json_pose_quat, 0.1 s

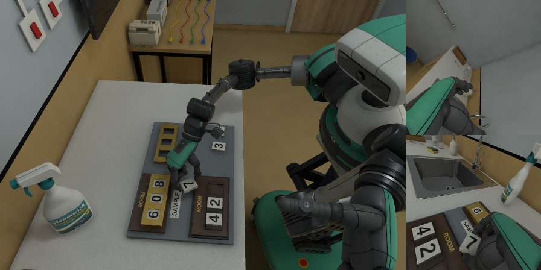R 587 22 68, -14 34 -93, 93 37 -1, 25, tips 15 19 124, 15 75 125, 6 44 66, -10 41 59, -21 41 53. L 515 400 498, 100 -1 8, -3 -95 30, 96, tips 15 12 123, 21 -106 124, 4 -106 125, -13 -107 122, -28 -104 102. Base. Camera 641 479 823, -14 -63 -76, -98 21 0
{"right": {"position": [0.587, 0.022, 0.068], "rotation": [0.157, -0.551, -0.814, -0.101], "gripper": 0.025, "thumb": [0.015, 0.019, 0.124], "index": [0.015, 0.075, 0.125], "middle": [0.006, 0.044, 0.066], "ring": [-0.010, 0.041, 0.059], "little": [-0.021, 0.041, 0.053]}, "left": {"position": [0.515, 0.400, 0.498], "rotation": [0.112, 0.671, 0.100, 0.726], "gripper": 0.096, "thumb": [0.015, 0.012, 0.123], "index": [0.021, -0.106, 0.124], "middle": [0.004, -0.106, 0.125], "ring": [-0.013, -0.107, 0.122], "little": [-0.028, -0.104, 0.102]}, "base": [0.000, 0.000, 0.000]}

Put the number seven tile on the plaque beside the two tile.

{"right": {"position": [0.561, 0.025, 0.072], "rotation": [0.149, -0.613, -0.768, -0.113], "gripper": 0.010, "thumb": [0.015, 0.028, 0.123], "index": [0.016, 0.066, 0.124], "middle": [0.007, 0.045, 0.065], "ring": [-0.010, 0.042, 0.058], "little": [-0.021, 0.042, 0.052]}, "left": {"position": [0.514, 0.400, 0.497]}}
